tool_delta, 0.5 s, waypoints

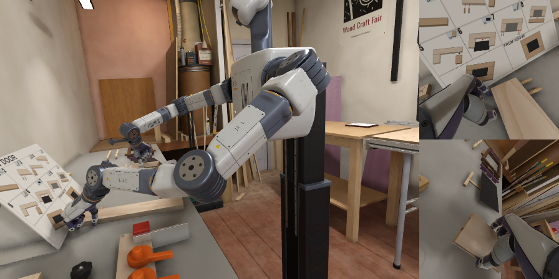R -372 308 1085, 18 98 1, -9 0 100, 51, tips 15 1 126, 15 88 126, 6 45 63, -10 42 56, -22 42 50. L -442 371 643, -7 94 33, 98 0 21, 19, tips 15 -23 124, 15 -71 125, 7 -43 74, -10 -40 66, -22 -39 60. Base. Camera 386, -1 18 98, 100 8 0

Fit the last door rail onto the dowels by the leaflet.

R544423490488501433485t501530499i502469497m500499501r500499501l501499500 L500500500500500500501t500500500i500501500m500500500r500500500l501500500 B500500500
